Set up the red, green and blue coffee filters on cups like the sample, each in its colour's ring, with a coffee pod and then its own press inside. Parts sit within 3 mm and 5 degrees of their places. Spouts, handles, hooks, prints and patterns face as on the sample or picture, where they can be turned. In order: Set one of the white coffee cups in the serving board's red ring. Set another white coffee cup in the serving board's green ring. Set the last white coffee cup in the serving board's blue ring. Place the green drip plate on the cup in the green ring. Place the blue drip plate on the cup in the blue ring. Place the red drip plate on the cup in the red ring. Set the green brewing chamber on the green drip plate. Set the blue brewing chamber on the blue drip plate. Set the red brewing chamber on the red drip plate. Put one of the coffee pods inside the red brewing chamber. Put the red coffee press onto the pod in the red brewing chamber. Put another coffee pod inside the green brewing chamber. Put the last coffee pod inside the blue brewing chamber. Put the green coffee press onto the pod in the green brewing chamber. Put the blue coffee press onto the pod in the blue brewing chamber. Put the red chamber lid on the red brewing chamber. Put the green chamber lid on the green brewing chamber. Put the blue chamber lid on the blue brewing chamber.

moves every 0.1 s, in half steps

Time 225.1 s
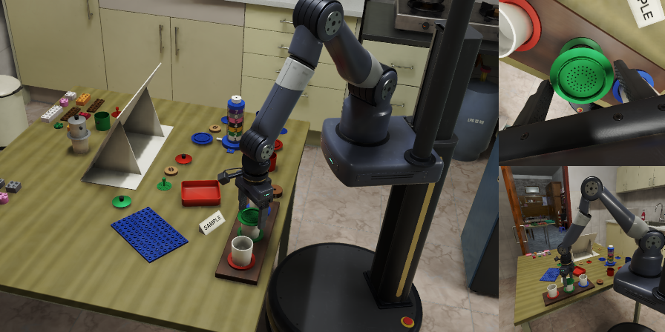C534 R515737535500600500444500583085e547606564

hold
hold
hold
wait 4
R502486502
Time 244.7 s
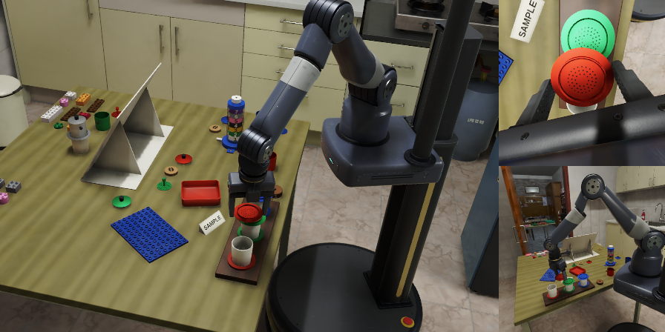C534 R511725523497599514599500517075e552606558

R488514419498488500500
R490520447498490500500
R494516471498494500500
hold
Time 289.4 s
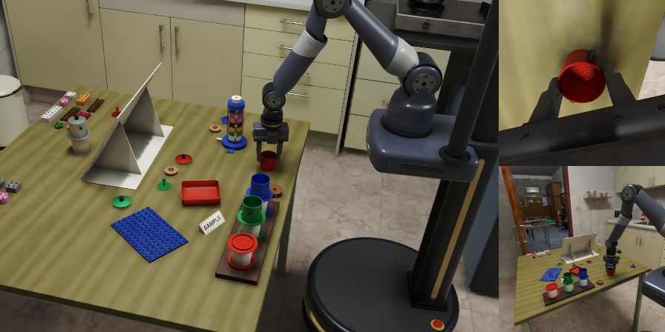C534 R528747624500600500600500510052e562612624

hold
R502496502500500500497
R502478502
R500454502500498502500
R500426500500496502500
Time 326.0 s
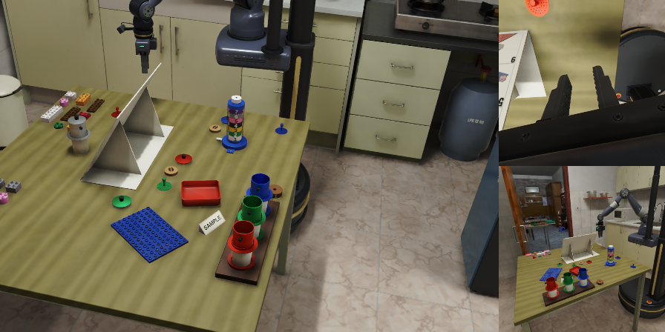C534 R416716716500600500496500600031e460601759

B519500501
B510500501
hold
hold
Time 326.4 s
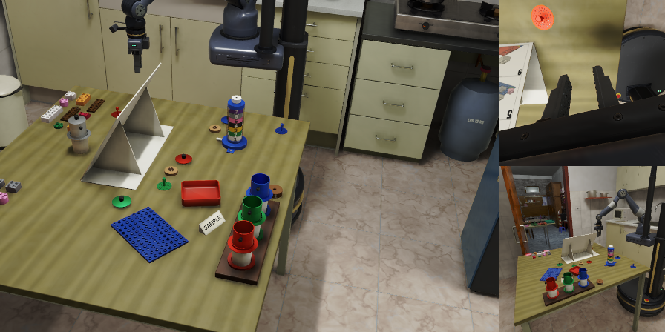C534 R409716716500600500495500600031e455601759

hold
hold
R490494494500498500500
R478488482500496500500
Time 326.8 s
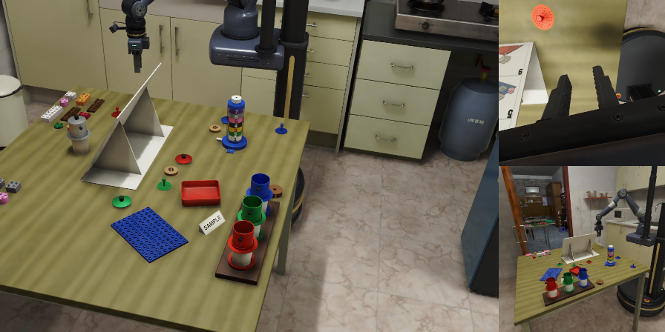C534 R409716716500600500495500600031e455601759

R460490466500494500500
R445498453500492500500
R437508446500490500500
R440522450498490500500
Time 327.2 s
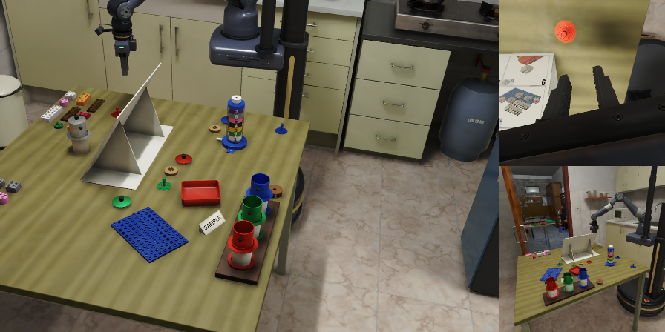C534 R397715706500600500489500599031e449610754

R457550464498490500500
R478576482500490500500
R490586492500492502500
R495582497498492502500
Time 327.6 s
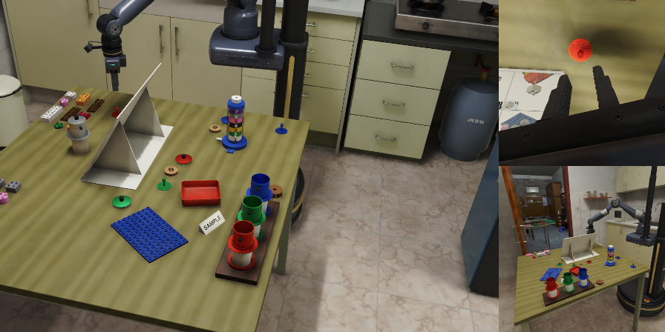C534 R390730700500600500482500598031e442624748

R500564500498492500500
R500542502
R500518502
hold
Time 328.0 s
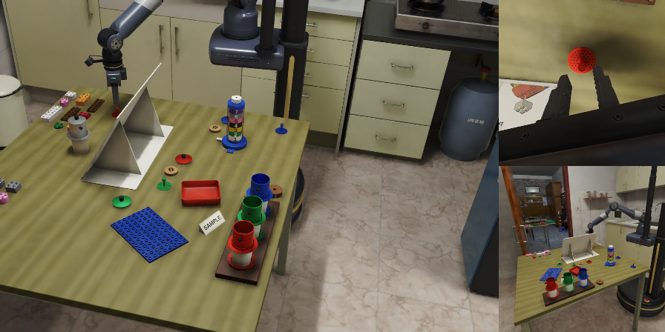C534 R390740700500600499478501598031e439631746

hold
hold
R502510500
R502522500
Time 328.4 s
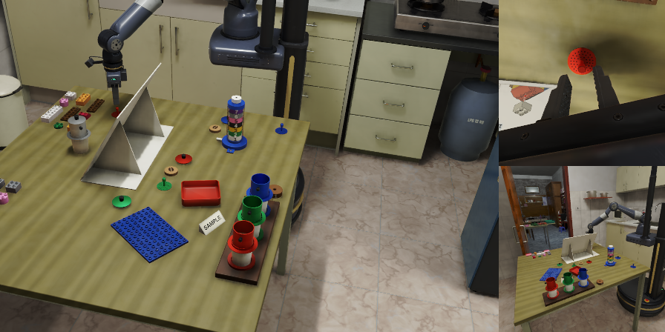C534 R390742700500600499478501598031e439631745

R502530502
R502532502
R502528502
R502520502
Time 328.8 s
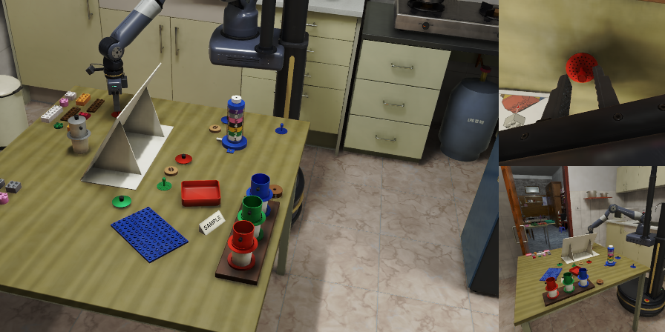C534 R390749700500600500478500598031e438636744

hold
R500500502
hold
hold
R502498502500498500478
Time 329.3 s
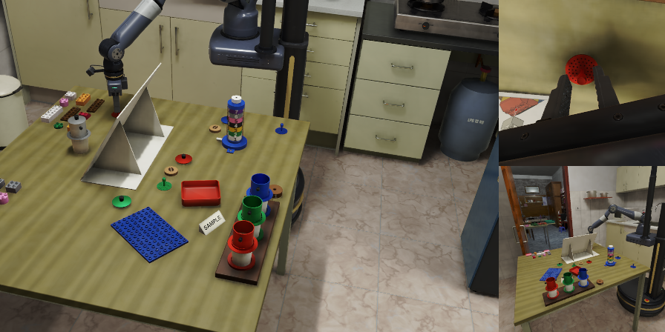C534 R390750700500600499478501598031e438637744

hold
hold
hold
hold
hold
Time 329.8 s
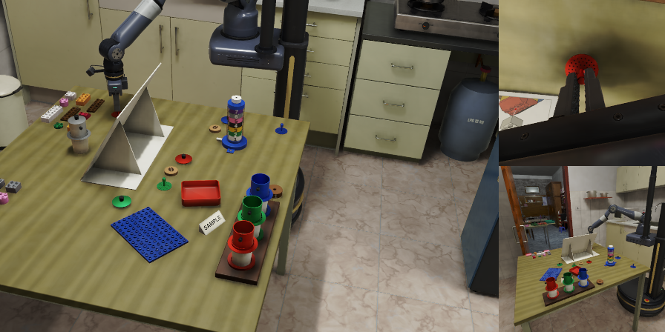C534 R390750700500600499477501597010e438637744

R500494500
R500478500
R502458502
R503430503
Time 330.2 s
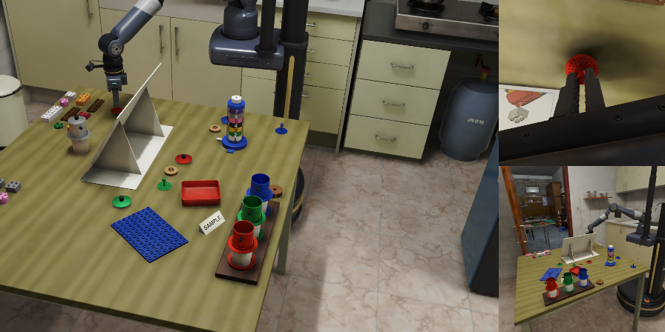C534 R390743700500600499477501597010e438634745

R503408503
R503396503
R507396505
R510396508
